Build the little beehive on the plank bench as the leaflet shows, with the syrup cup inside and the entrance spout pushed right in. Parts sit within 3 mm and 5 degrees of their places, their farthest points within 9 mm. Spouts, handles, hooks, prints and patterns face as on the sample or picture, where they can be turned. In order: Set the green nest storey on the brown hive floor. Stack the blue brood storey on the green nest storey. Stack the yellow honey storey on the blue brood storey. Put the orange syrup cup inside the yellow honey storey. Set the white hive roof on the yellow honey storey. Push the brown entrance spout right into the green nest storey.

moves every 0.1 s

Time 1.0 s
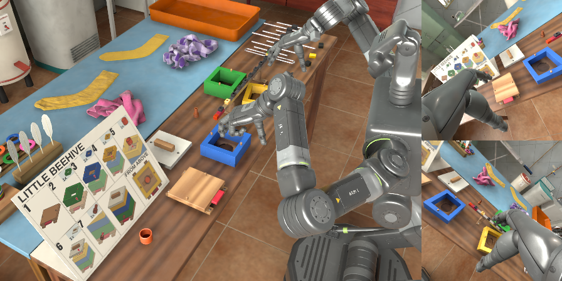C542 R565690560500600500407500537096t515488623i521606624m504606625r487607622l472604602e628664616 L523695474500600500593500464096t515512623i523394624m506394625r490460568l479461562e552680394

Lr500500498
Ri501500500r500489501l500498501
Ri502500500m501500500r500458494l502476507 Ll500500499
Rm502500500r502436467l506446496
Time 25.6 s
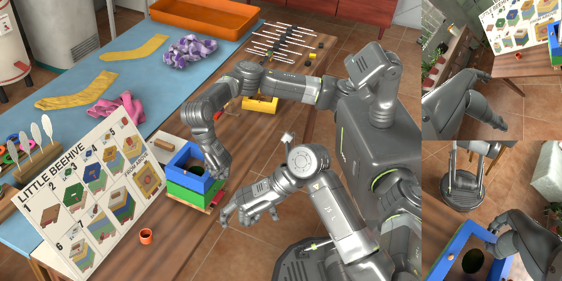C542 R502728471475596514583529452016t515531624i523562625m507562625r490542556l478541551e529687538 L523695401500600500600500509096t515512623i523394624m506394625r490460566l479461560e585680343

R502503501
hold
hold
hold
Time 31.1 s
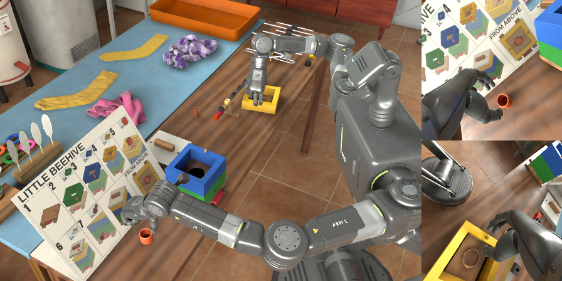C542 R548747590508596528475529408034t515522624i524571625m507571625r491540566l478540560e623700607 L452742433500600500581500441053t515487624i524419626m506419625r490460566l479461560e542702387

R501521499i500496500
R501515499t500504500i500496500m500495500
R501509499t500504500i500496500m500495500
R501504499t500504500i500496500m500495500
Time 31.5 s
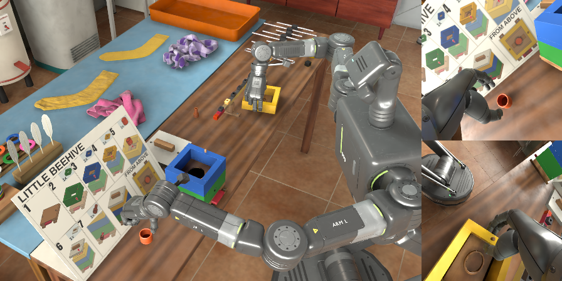C542 R548754590508596528475529408023t515527624i524566625m506565625r491540566l478540560e623699607 L452742433500600500581500441053t515487624i524419626m506419625r490460566l479461560e542702387

Rt500504500i500496500m500495500
Rt500504500i500496500m500501500
Rt500499500i500495500
R501499500t501511497i499496499m500494498r500500499l501500499
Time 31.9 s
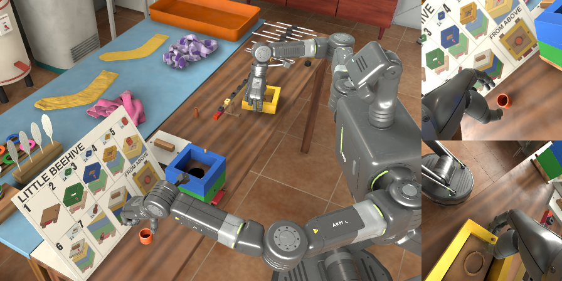C542 R548755590508596528475529408020t515529625i524562626m506564625r491540566l478540560e623699607 L452742433500600500581500441053t515487624i524419626m506419625r490460566l479461560e542702387

Rt502522492i498490496m500488495r500500497l501500497
Rt504531487i497486494m499485493
Rm499486494r500500497
Rr500500497l500500498
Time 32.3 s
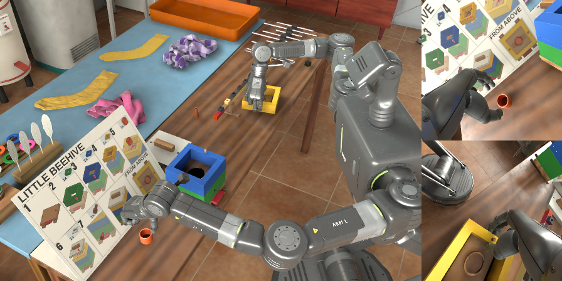C542 R548755590508596528475529408015t515531624i523561625m506561625r491540562l479540557e623699607 L452742433500600500581500441053t515487624i524419626m506419625r490460566l479461560e542702387

R505496497t504530488l500500498
R512493494m500486494r499500497l500500498e511504498
R517485485r499500497l500501498 L501499499
R516476474
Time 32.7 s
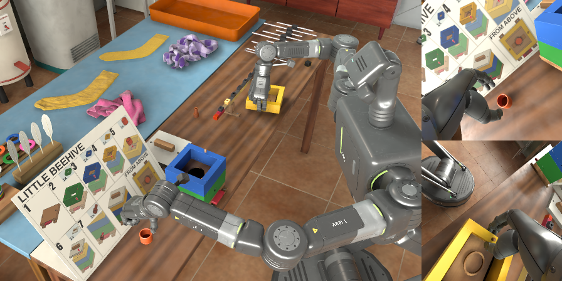C542 R553752587508596528475529408015t515531624i523562625m507562625r490540559l479540554e627701606 L452742433500600500581500441053t515487624i524419626m506419625r490460566l479461560e542702387

R507469463501502500500t503529488r500501498l500501498
R495466457
R485466454500503500500
R479467455500503500500m499485493r500501499l500501498
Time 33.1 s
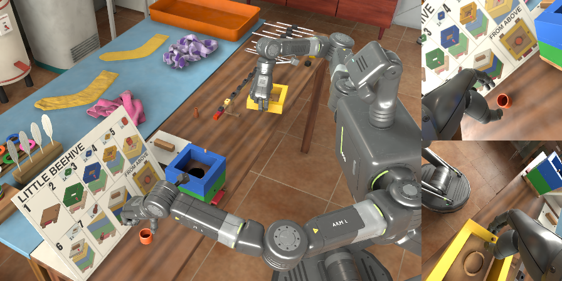C542 R550739570508596528472529408015t515531624i523562625m507562625r490541557l478541552e622700607 L452742433500600500581500441053t515487624i524419626m506419625r490460566l479461560e542702387

R476468455500503500500
R474469456500503500500
R472470456500503500500r500501499
R472470457500503500500
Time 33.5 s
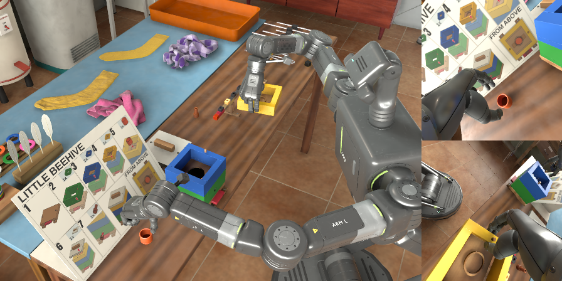C542 R539727553510596527469529410015t515531624i523562625m507562625r490542556l478542551e600697608 L452742433500600500581500441053t515487624i524419626m506419625r490460566l479461560e542702387

R472471456501503500500e440486488
R472473455501503500500e443483484
R471475455500503500500
R470478454500503500500
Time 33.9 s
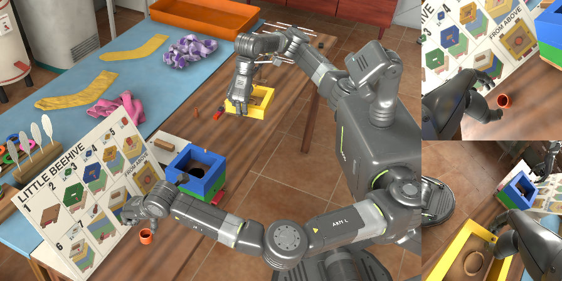C542 R528717535511596527465529411015t515531624i523562625m507562625r490542556l478542551e577691601 L452742433500600500581500441053t515487624i524419626m506419625r490460566l479461560e542702388

R469479454500503500500
R470482453501503501500
R470485452501503501500e456482464
R470487452500503501500
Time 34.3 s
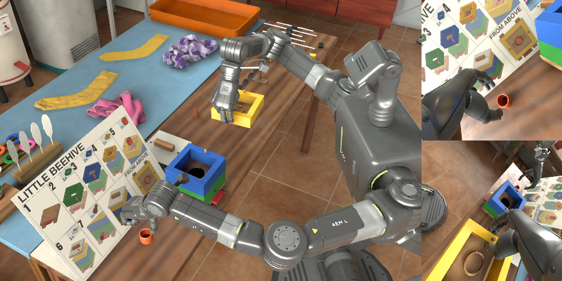C542 R515711516512596527461529413015t515531624i523562625m507562625r490542556l478542551e557685588 L452742433500600500581500441053t515487624i524419626m506419625r490460566l479461560e542702387

R468489451500503500500
R468492450500503500500
R468495451501503500500
R469497451500503501500
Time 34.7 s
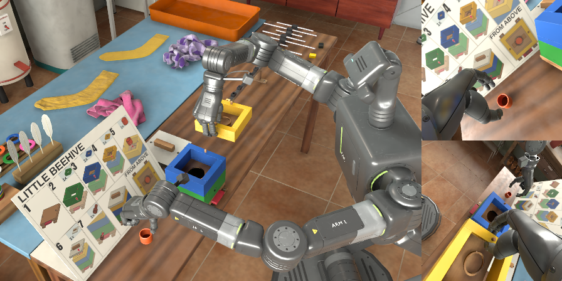C542 R502709497514596526458530414015t515531624i523562625m507562625r490542556l478542551e543680571 L452742433500600500581500441053t515487624i524419626m506419625r490460566l479461560e542702387

R468498451500503501500e474491449
R468499452500503501500e478491448
R468498452500503501500e480493444
R470500455e484497445
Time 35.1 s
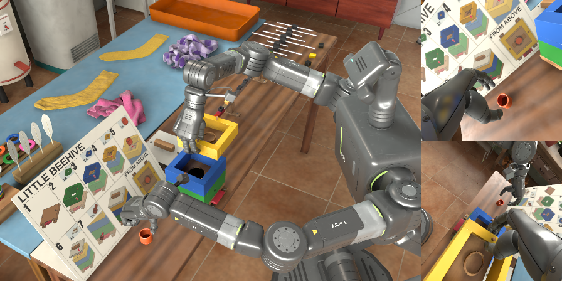C542 R489709477514596525454529416015t515531624i523562625m507562625r490542556l478542551e534677550 L452742432500600500581500441053t515487624i524419626m506419625r490460566l479461560e542702387

R474503459500502500500e488499448
R479508468
R486512479
R493514491
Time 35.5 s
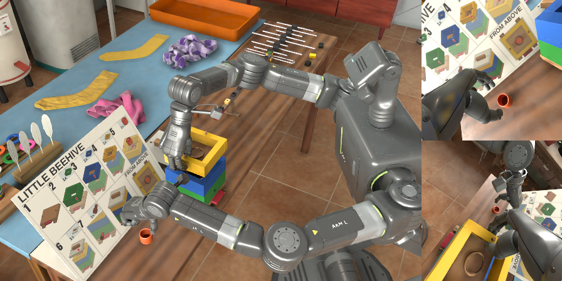C542 R481713465515596525453529417015t515531624i523562625m507562625r490542556l478542551e531678533 L452742432500600500581500441053t515487624i524419626m506419625r490460566l479461560e542702387

R498510498
R501504501
hold
R502498501
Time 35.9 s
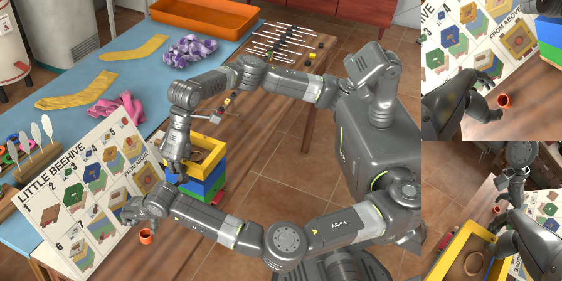C542 R481715465515596525453529417015t515531624i523562625m507562625r490542556l478542551e530679533 L452742432500600500581500441053t515487624i524419626m506419625r490460566l479461560e542702387

R501498501501500500500
hold
Rt504529488i499487496m498484493r499501500
R502498500
hold
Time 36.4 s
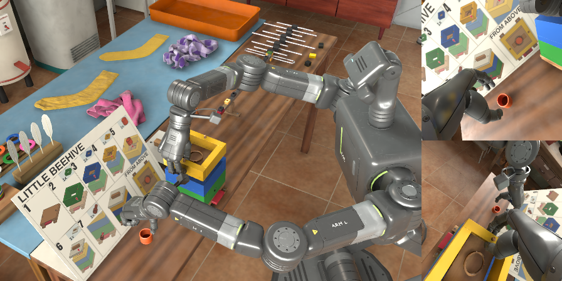C542 R481715465515596525453529417015t515531624i525562625m506562625r490543556l478542551e530679533 L452742432500600500581500441053t515487624i524419626m506419625r490460566l479461560e542702387

hold
R501500501
R501502501
R501504501
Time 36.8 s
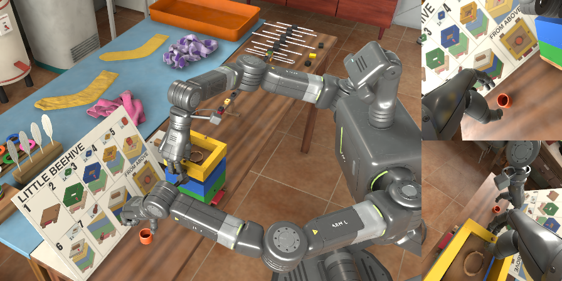C542 R481716465515596525453529417015t516531624i525562625m506561625r489543556l478542551e530680533 L452742432500600500581500441053t515487624i524419626m506419625r490460566l479461560e542702387

R502504501
R502505501
R501505501
R501504501
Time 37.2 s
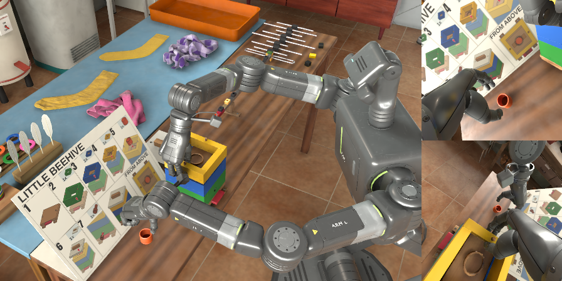C542 R481718465515596525453529417015t516531624i525562625m506561625r489543556l478542551e530681534 L452742432500600500581500441053t515487624i524419626m506419625r490460566l479461560e542702387

R501502501
hold
hold
hold
R501500500
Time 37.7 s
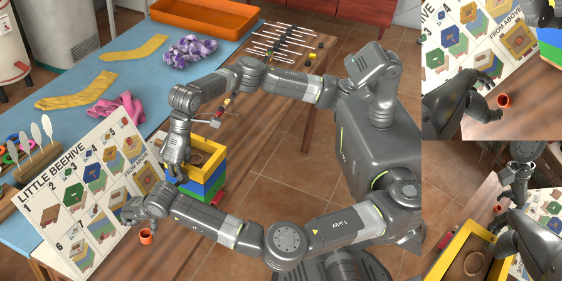C542 R481719465515596525453529417015t516531624i525561625m506561625r489543556l478542551e530681534 L452742432500600500581500441053t515487624i524419626m506419625r490460566l479461560e542702387

R501500500500499500500
R501500500500498500500
R501500500500497500500
hold
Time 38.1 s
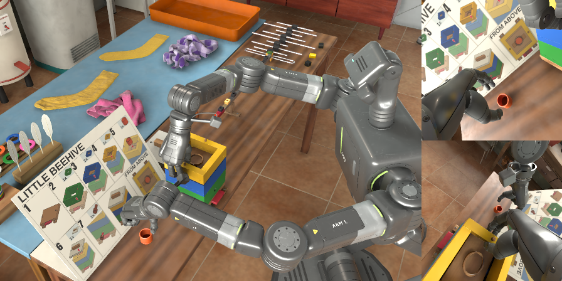C542 R481719465514596526455529415015t516531624i525561625m506561625r489543556l478542551e530682534 L452742432500600500581500441053t515487624i524419626m506419625r490460566l479461560e542702387

hold
R501499500500501500500
R501499500499502501500
hold
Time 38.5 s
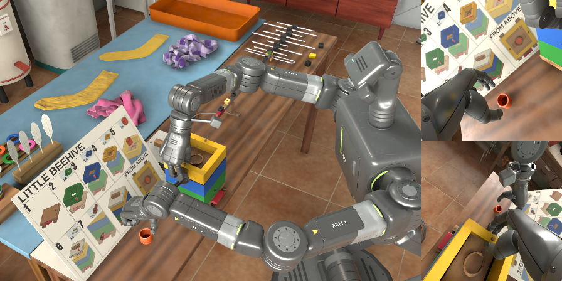C542 R481719465513596525454528416015t516531624i525561625m506561625r489543556l478542551e530682534 L452742432500600500581500441053t515487624i524419626m506419625r490460566l479461560e542702387

hold
hold
R501501499t502527489i497489496m499487494
R501503500498500500500t501519494i498493498m500491496
Rt500507498i500497499m500497499
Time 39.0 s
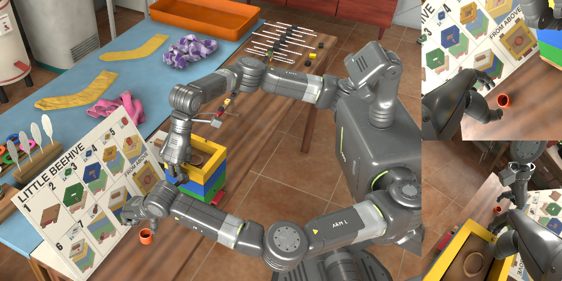C542 R481719465513596523454526415016t515530624i524561625m506561625r489543556l478542551e530682535 L452742432500600500581500441053t515487624i524419626m506419625r490460566l479461560e542702387

Rt501500500i501500500m500501500
R500499500t500499500i501501500m500501500
R501495500t500499500i500502500m500502500
R502487500501500500500t500499500i500503500m500503500
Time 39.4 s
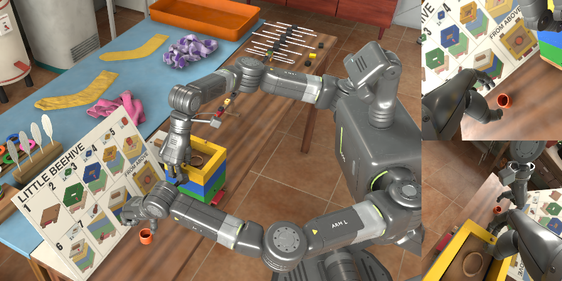C542 R480719465513596523454526415020t516527625i525563625m506563625r489543556l478542551e530683536 L452742432500600500581500441053t515487624i524419626m506419625r490460566l479461560e542702387

R501478500t500499499i500503500m500503500
R500465504t500493499i500508500m500508500r500499502l500499503e503480490
R498456510499500501500i499507500m500508500r500498506e505477495
R494457524497500502500t499495500r500499505l501498506e505481506
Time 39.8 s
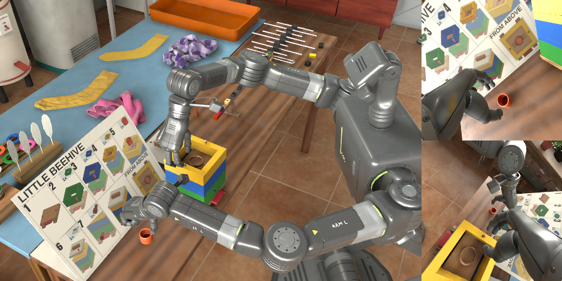C542 R480705467513597523454526415034t516521624i524571625m506571625r490541560l478541553e531676534 L452742432500600500581500441053t515487624i524419626m506419625r490460566l479461560e542702387

R490469536496500502500t499499501l501499504e505493518
R485487548495500503500r500500502l500500503e503503529
R483503554495500503500r500500502l500500502e504510536
R482515555495500503500
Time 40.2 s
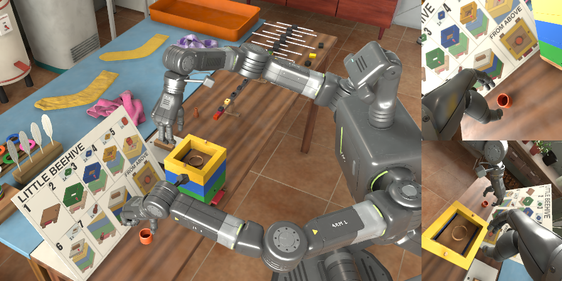C542 R473702486509598516453518414036t515521625i524572625m506572625r490541563l478540557e533676545 L452742432500600500581500441053t515487624i524419626m506419625r490460566l479461560e542702387

R483521554495500503500r500500502
R484526552495500503500l501500501
R485527550495500503500r500500502 L501500500
R485530549496500503500 L502505500
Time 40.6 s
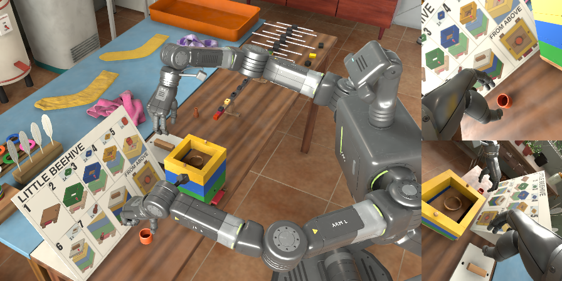C542 R466712506505599509452510413036t515521625i524572625m506572625r490541565l479540559e536685559 L452742433500600500581500441053t515487624i524419626m506419625r490460566l479461560e542702387

R485531547496500503500r500499501l500499501e508520522 L502511500
R486535545495500503500 L502518500
R487538541495500503500 L501520500t500497500i500503500m500503500
R490540534496500502500 L501519499t500495500i500505500m500505500
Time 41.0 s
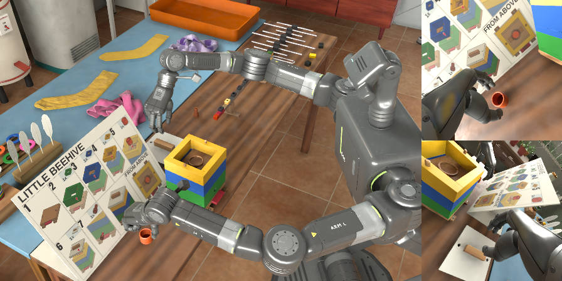C542 R459727524501600502452503412036t515521625i524572625m506572625r490540566l478539560e539694568 L452750433500600500581500441051t515486624i524421626m506421625r490460566l479461560e542705387

R493538525497500502500 L501516499t500495500i500505500m500505500e500505502
R497532514 L502512499t500495500i500505500m500505500
R499522506 L502506499t500496500i500506500m500505500
R500511501 L502502499t500496500i500506500m500505500
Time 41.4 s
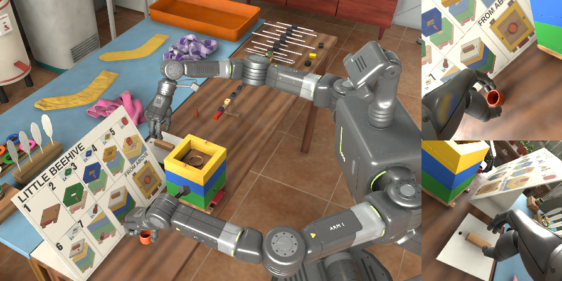C542 R457739529500600500452500412036t515521625i524572625m506572625r490540566l478539560e541701571 L452754433500600500581500441038t515480624i524428626m506427625r490460566l479461560e543707387

R501503499 Lt500496500i500506500m500505500
Lt500496500i500506500m500505500
Lt499500500i500501500m500505500
Lt500499500i500502500m500501500
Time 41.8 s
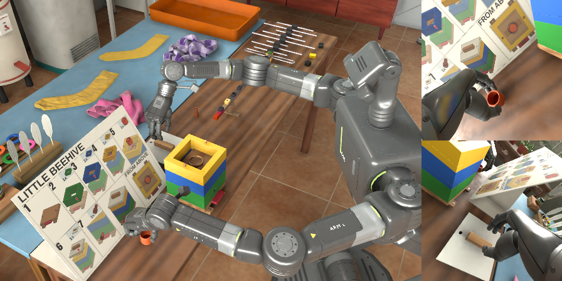C542 R457740529500600500452500412036t515521625i524572625m506572625r490540566l478539560e541701571 L452754433500600500581500441033t515480625i524431626m506432626r490460566l479461560e543707387

L501495500t500492499i499504499m500502499r500500499l500500499
L502487500t501486497i499507498m500504498r500500497l500500497
L504474503500501500500t501483496i499508498m500506497
L509460508500503500500r500500497
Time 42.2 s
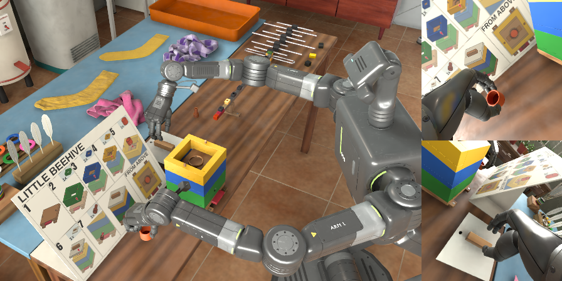C542 R457740529500600500452500412036t515521625i524572625m506572625r490540566l478539560e541701571 L453748434500600500580500440030t515477624i524432626m506432625r490460564l479460557e542705387

L513451515500506500500i499509498m500507498r500500497l501500498
L518449520500509500500r500500497l501499498
L520450523500511500500r500500497l501499498
L521450524500512500500r500500497l500500498e499476507
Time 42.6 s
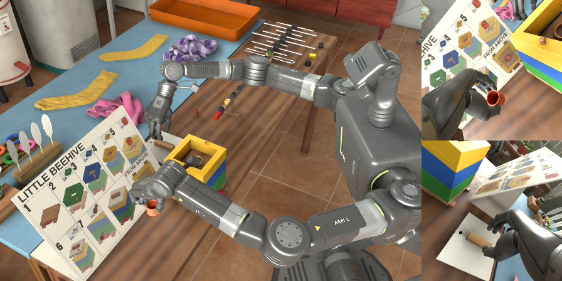C542 R457740529500600500452500412036t515521625i524572625m506572625r490540566l478539560e541701571 L460728442500600500572500431030t515477624i524432626m507432625r490460560l479460555e542697387

L522450526500512500500e499475510
L524451528500512500500r500499497l500500498e499476512
L526454530501512500500e498479514
L527459532500512500500e499480515
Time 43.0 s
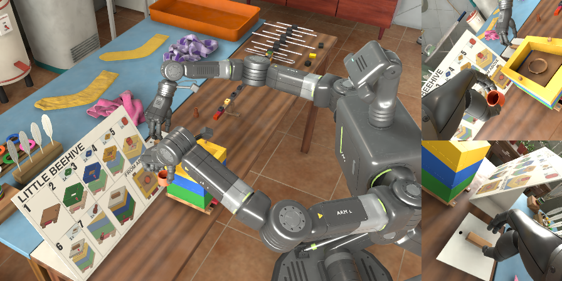C542 R457740529500600500452500412036t515521625i524572625m506572625r490540566l478539560e541701570 L469710454500600500560500420030t515477624i524432626m507432625r490459558l479460553e542687390

L530465536500512500500r499499499l500499498
L533473539500512499500
L534483540501511499500
L534494540500510500500t502485497r500499499l500499499
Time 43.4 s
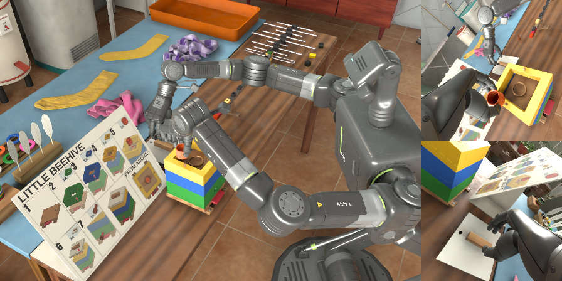C542 R457740529500600500452500412036t515521625i524572625m506572625r490540566l478539560e541701570 L481700470500600500546500411030t515477624i524432626m507432625r490458557l478459551e541682396

L529507533500508500500
L520518523500505500500
L511522512
L506519504e499510497
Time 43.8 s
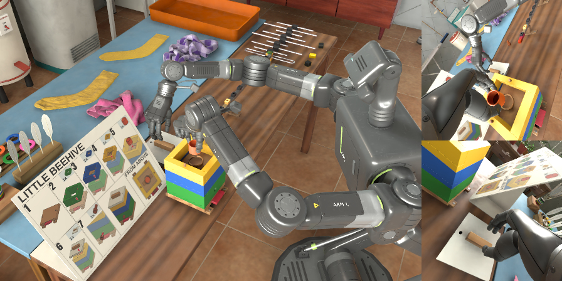C542 R457740529500600500452500412036t515521625i524572625m506572625r490540566l478539560e540701570 L488707479500600499540499408030t516478624i524432626m507432625r490458556l478458551e540685398

L503511500501500500500e499505498
L502504499e500502499
L501501499
hold
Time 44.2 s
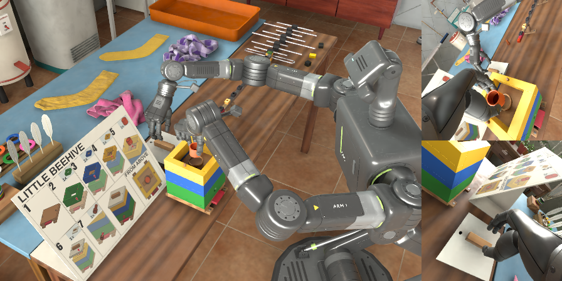C542 R457740529500600500452500412036t515521625i524572625m506572625r490540566l478539560e541701570 L488710479500600500540500408030t516478624i524432626m507432625r490458556l478458551e540687397

hold
hold
hold
L502500499
L502503499
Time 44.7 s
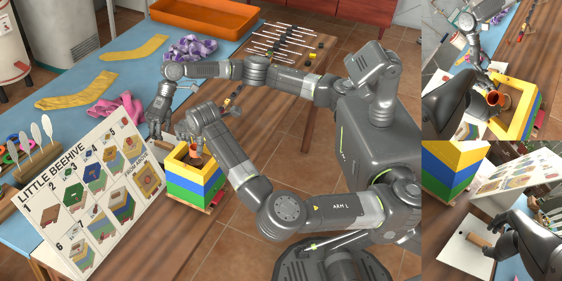C542 R457740529500600500452500412036t515521625i524572625m506572625r490540566l478539560e541701570 L488710479500600500540500408030t516478624i524432626m507432625r490458556l478458551e540687397

L501508499
L501511498
L501512498
L501511499
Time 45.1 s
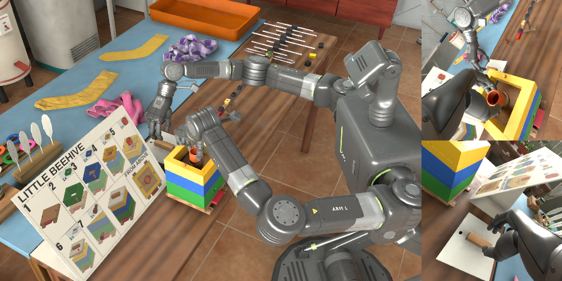C542 R457740529500600500452500412036t515521625i524572625m506572625r490540566l478539560e541701570 L488715478500600500540500408030t516478624i524432626m507432625r490458556l478458551e540689396

L501510499
L501508499
L501505499
L501503499
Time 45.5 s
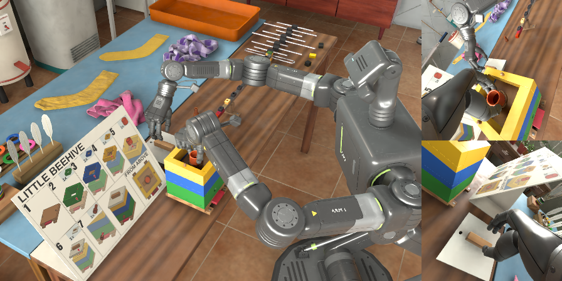C542 R457740529500600500452500412036t515521625i524572625m506572625r490540566l478539560e541701570 L488718479500600500540500408030t516477624i524432626m507432625r490458556l478458551e540691395

L501502499
hold
hold
hold
L502498499t500492499i499505499m500503499
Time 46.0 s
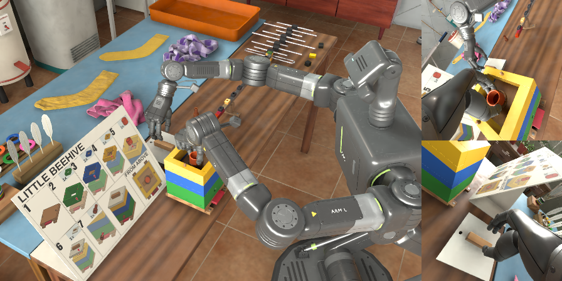C542 R457740529500600500452500412036t515521625i524572625m506572625r490540566l478539560e541701570 L488719479500600500540500408030t516477624i524432626m507432625r490458556l478458551e540692395

L502497499t501500500i500501500m500501500
Lt500501500i500499500m500499500
L501496499t500501500i500498500m500498500
L501491499t500501500i500498500m500497500
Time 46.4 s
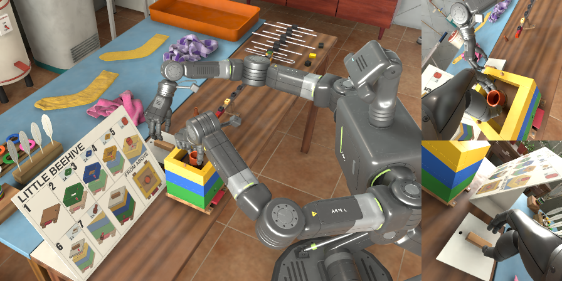C542 R457740529500600500452500412036t515521625i524572625m506572625r490540566l478539560e541701570 L488718478500600500540500408035t516480625i524430626m507430625r490458556l478458551e540692395

L503484500500500501500t500499500i500501500m500500499
L512478505502501504500t500500499i500500499m500500499
L522475511504502509500t499499500i500498500m500499500r500501502l500501501
L527479513506502513500t499499500i500498500m500499501r500503503l501502505e505494484
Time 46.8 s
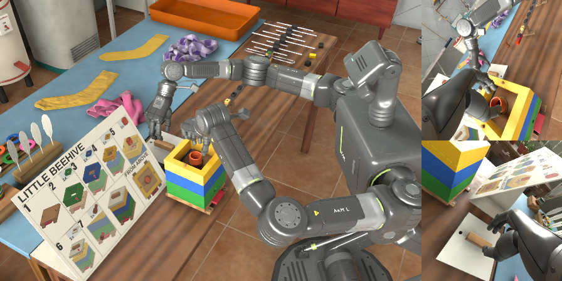C542 R457740529500600500452500412036t515521625i524572625m506572625r490540566l478539560e541701570 L493709482492600503538506408035t516479624i524429625m507429625r490458557l478459551e540689394

L527485513508503516500r500501506l500502504e506498480
L526491512509503517500t499499500r500501504l501502506
L527492513509503518500r500500503
L527493513509503518500r500500502l501500504
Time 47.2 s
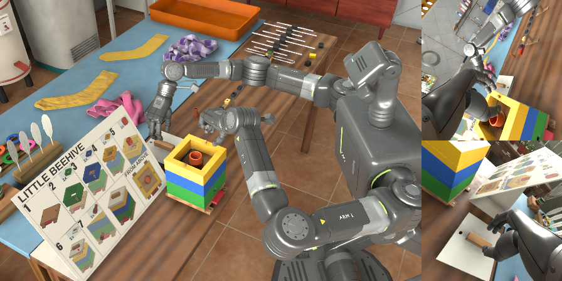C542 R457740529500600500452500412036t515521625i524572625m506572625r490540566l478539560e540701570 L502706488469594515531525408034t515478624i524429626m507429626r490460562l479461557e543689386

L527493514509504518500r500500502l500500502
L528495513509504517500r500500502
L528496513509503517500r500500502l500500501
L527498513509503518500r500500502
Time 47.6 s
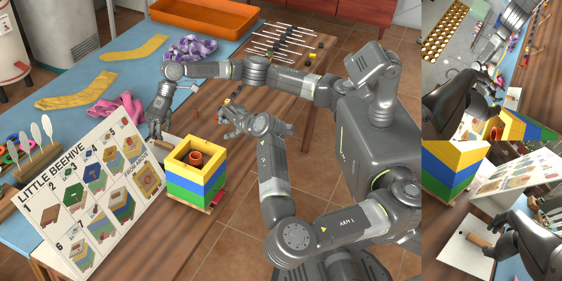C542 R457740529500600500452500412036t515521625i524572625m506572625r490540566l478539560e540701570 L512703494448581528519542411034t515478624i524429626m507429626r490460565l478461559e544693383

L527500514509504518500
L526505514508504518500
L525509513508503517500e499536507
L522515511509503517500e502544507
